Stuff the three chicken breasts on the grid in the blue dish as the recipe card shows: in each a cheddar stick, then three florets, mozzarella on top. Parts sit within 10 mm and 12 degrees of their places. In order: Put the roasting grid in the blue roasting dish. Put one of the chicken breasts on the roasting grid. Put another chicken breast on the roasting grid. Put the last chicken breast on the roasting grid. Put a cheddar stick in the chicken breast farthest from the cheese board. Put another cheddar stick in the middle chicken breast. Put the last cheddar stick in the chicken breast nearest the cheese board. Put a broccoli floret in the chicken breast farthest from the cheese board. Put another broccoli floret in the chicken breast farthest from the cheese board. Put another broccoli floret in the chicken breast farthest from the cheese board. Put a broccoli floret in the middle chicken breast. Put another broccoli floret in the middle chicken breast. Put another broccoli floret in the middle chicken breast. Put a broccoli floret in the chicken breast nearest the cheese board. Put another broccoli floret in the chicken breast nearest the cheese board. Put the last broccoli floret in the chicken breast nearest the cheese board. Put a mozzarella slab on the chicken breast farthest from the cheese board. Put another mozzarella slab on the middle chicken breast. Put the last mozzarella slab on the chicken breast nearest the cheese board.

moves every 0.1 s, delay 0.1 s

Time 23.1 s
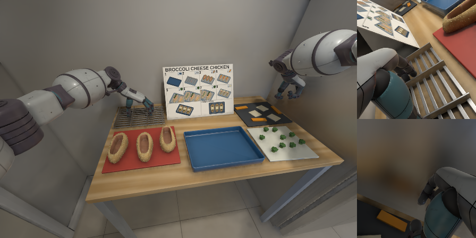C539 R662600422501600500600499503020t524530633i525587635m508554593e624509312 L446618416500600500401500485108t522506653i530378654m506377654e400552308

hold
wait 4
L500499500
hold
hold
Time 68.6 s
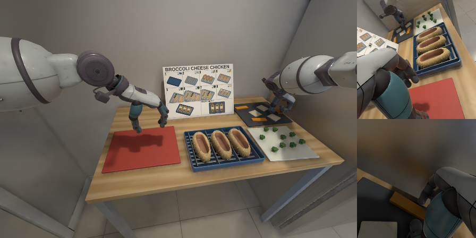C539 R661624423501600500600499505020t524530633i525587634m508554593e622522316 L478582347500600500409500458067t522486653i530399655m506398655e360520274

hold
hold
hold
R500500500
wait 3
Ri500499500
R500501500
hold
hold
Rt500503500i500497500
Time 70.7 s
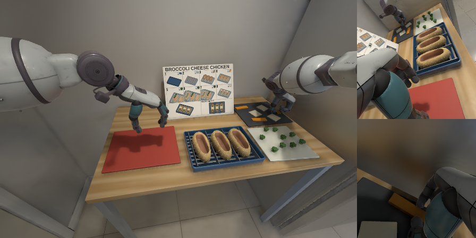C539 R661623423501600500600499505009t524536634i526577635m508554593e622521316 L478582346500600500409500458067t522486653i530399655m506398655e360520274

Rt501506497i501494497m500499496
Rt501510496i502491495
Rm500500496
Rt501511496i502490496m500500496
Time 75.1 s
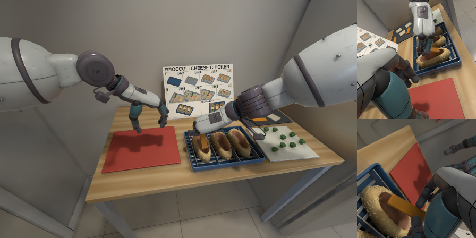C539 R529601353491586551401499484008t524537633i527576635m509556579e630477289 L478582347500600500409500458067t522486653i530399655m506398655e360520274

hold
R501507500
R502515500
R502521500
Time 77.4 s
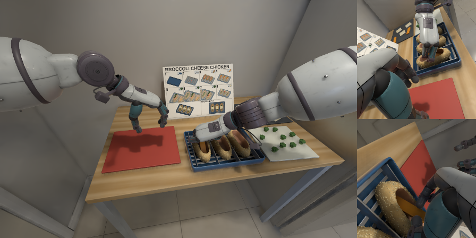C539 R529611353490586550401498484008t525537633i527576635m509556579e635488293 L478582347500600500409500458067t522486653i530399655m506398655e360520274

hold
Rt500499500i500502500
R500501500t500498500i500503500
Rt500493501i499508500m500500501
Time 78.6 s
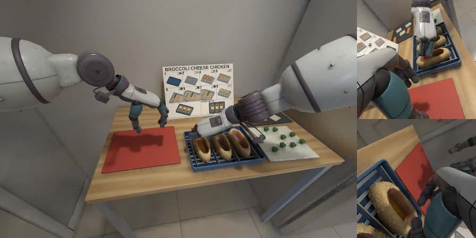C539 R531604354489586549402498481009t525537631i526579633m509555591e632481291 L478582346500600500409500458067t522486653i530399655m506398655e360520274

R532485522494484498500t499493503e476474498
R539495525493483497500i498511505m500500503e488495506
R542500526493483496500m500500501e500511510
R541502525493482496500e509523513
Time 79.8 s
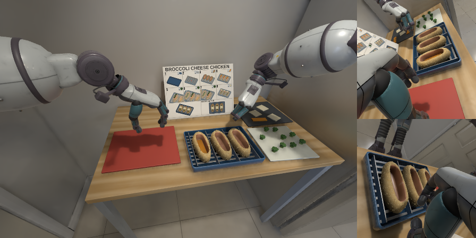C539 R577599381478597514442498419015t524533633i526583635m509554592e628494303 L478582346500600500409500458067t522486653i530399655m506398655e360520274

R538503524497482493500e482527524
R537505524497482492500e477525524
R537507524498482492500
R536511523498482492500
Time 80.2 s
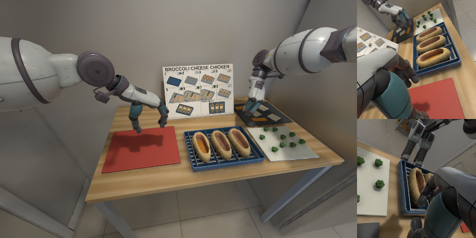C539 R593600390484599504465498407015t524533633i526583635m509554592e621505312 L478582347500600500409500458067t522486653i530399655m506398655e360520274

R535515522499482491500
R533518521500483491500
R531521520500483492500e476531517
R526520516500485493500e485532512 Le500500500
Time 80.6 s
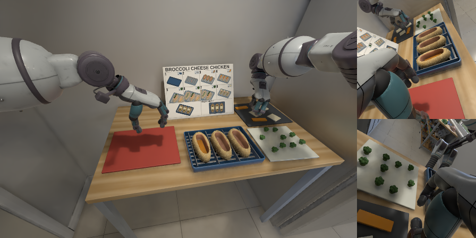C539 R607605398492600500486499401015t524533633i526583635m509554592e609516322 L478582347500600500409500458067t522486653i530399655m506398655e360520274

R520517511500489494500e493528507
R512510506501494496500e498515503
R505505502501497497500e499506502 Le501501499
hold
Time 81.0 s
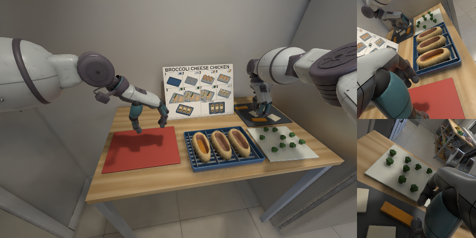C539 R615612403499600499502499400015t524533633i526583635m509554592e604528326 L478583347500600500409500458067t522486653i530399655m506398655e360521274

hold
R500498502
R501508500t500497500i499503500
R502516500500501500500
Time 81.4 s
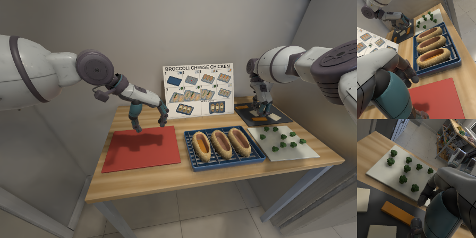C539 R616611403500600499503499400015t524533633i526583635m509554592e604526326 L478581346500600500409500458067t522486653i530399655m506398655e360520274

R502521500t500497500i500503500
R502523500
R501519500e501514499
R500514499e502511499
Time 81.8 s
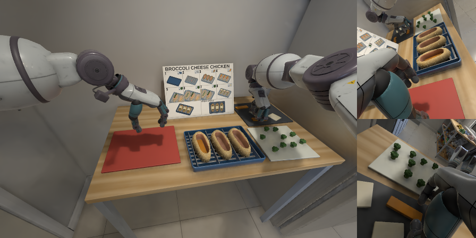C539 R616619403500600499502499400020t524530633i525587635m509554592e603531327 L478581346500600500409500458067t522486653i530399655m506398655e360520274

R500507500e501505498
hold
R500500500
hold
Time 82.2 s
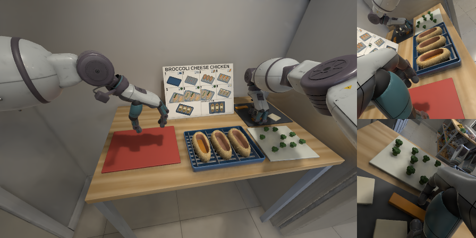C539 R616623403500600499502499400020t524530633i525587635m509554592e603535327 L478582346500600500409500458067t522486653i530399655m506398655e360520274

Rt500502500i500498500
Rt500505500i500495500
hold
Ri500495500
Ri501495500
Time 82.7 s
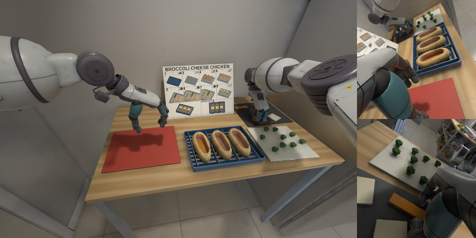C539 R616622403500600499502499400014t524534633i526583635m509554592e604535327 L478582346500600500409500458067t522486653i530399655m506398655e360520274

Rt500501500i501495500
Rt500502500i501495500
Rt500503500i500495500
Rt500503500i500495500
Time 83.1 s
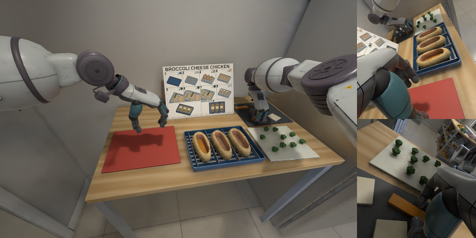C539 R616622403500600499502499400010t524535633i527578635m509554592e604535327 L478582346500600500409500458067t522486653i530399655m506398655e360520274

Rt500502498i500497498m500500499
R500500500m500500497
Rt501504498i501496498m500500496
hold
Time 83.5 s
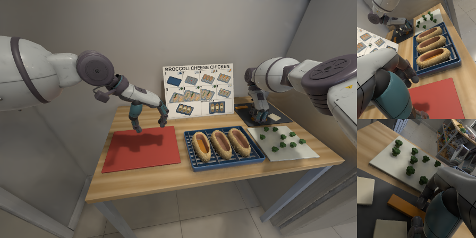C539 R616622403500600499502499400008t524536633i527575635m509554591e604535327 L478582346500600500409500458067t522486653i530399655m506398655e360520274

Rt501505499i501495499m500500497
R500499500
Rt501506498i501494497m500500497
R500498500t501507498i501493497m500500497
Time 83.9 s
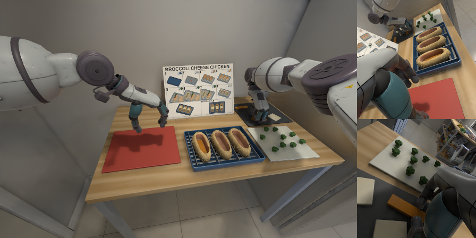C539 R616622403500600499502499400008t524537633i527575636m509554587e604535327 L478582346500600500409500458067t522486653i530399655m506398655e360520274

R500492500
R500482500t501509497i501492497m500500498
R499470499500501501500
R496463497500504502500t501510496i502491496m500501498
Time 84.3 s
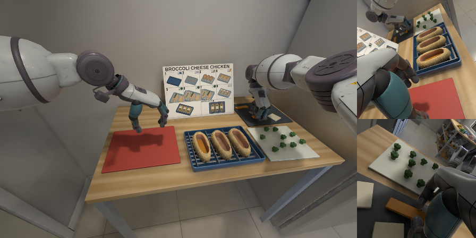C539 R616617403500600499502499400007t524537634i527575636m509554584e604532326 L478582346500600500409500458067t522486653i530399655m506398655e360520274

R491465492500509504500
R484473487500515506500t501511496i502490495m500501497
R479482483501518507500
R475489480501519507500t501512495i501489494m500500498e536484477
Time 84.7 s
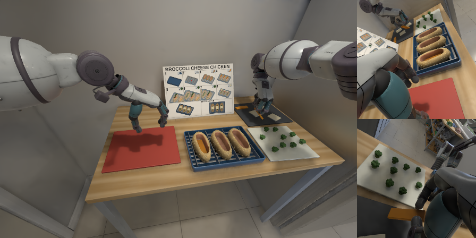C539 R611604399495600501486500401008t524537634i527575636m509556581e611522322 L478582346500600500409500458067t522486653i530399655m506398655e360520274

R473494477501519508500e538488476
R472497477501518508500e537492474
R472497477502518509500m500500498
R472499476502519508500
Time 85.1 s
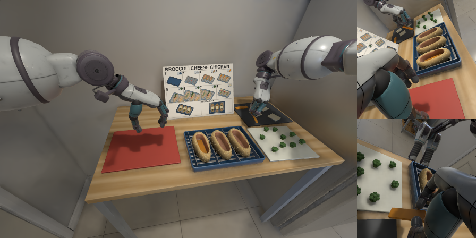C539 R599601390487599506461501408008t524537634i526575636m509556580e626515312 L478582346500600500409500458067t522486653i530399655m506398655e360519274

R472498477503519508500
R472499477504518508500
R472499476504518508500
R471499476504519507500
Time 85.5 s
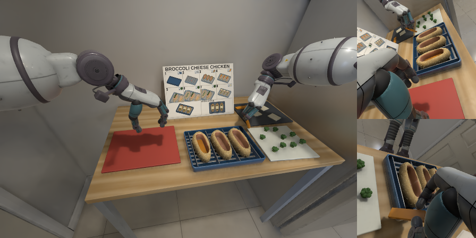C539 R587601381481597516438501422008t524537634i526575636m509556578e640512299 L478581346500600500409500458067t522486653i530399655m506398655e360520274

R471499476505519507500e532505465
R471499476505518507500e530507465
R471499476506518506500e527507466
R471500476506519505500e524509468
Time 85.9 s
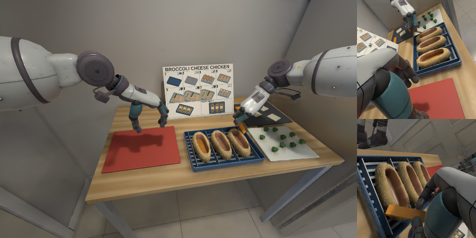C539 R574601372480594528419500441008t523537634i526575636m509556578e652513285 L478582347500600500409500458067t522486653i530399655m506398655e360520274

R470499476506519505500
R470500476506518505500
R470499476507518504500
R471499477507518503500
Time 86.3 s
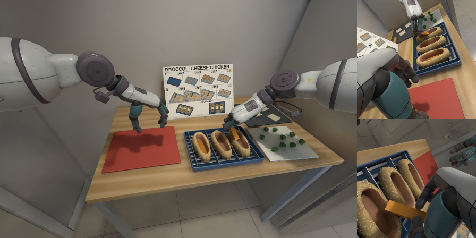C539 R563601364484590539408500462008t523537634i526575636m509556578e661515274 L478582347500600500409500458067t522486653i530399655m506398655e360520274

R474499480506515503500
R479499484505511502500
R488500491503506502500
Re501499498
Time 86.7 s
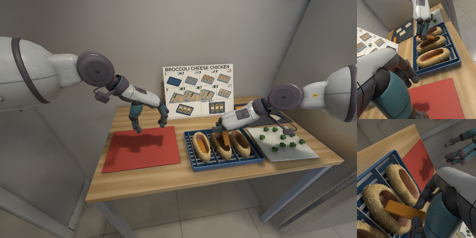C539 R552600356492586550401500485008t523537634i526575636m509556578e661507269 L478582347500600500409500458067t522486653i530399655m506398655e360520274

hold
hold
hold
hold
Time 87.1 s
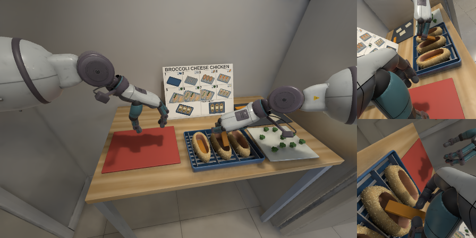C539 R552600355491586551401499485008t524537634i526575636m509556578e661507269 L478582347500600500409500458067t522486653i530399655m506398655e360520274

hold
R499500500
hold
hold
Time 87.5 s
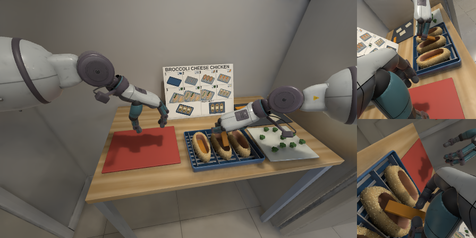C539 R552600355491586551401499485008t524537634i526575636m509556578e661507269 L478582347500600500409500458067t522486653i530399655m506398655e360520274

R500499500
hold
R500503500496500499500
R499510501489501499500
R499515503483502499500
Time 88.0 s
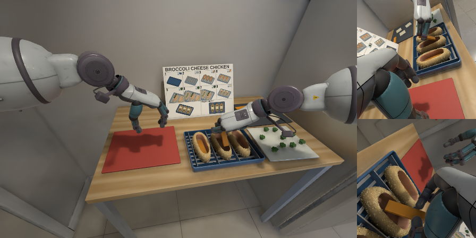C539 R552601355491587549401499485008t524537634i526575636m509556578e660506270 L478582347500600500409500458067t522486653i530399655m506398655e360520274

R499517503480502499500
R499516503485501499500
R499515501493500500500
R500511499498500500500
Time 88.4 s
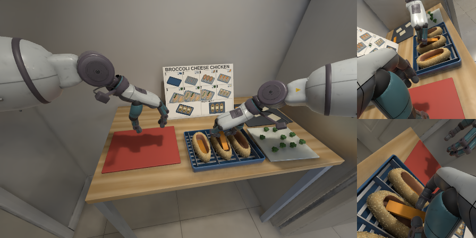C539 R552607355494596527401497488008t524537634i526575636m509556578e655507279 L478582346500600500409500458067t522486653i530399655m506398655e360520274

R501505499
hold
hold
hold
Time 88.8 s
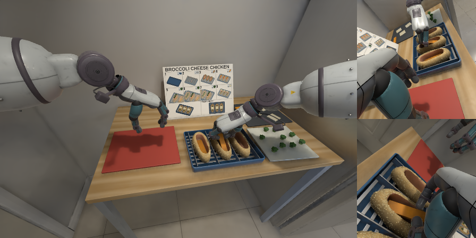C539 R552610355494597525401497488008t524537634i526575636m509556578e654508281 L478582347500600500409500458067t522486653i530399655m506398655e360520274

Rt501506497i501494497
Rt500499500i500499500
Ri500501500
Rt500499500
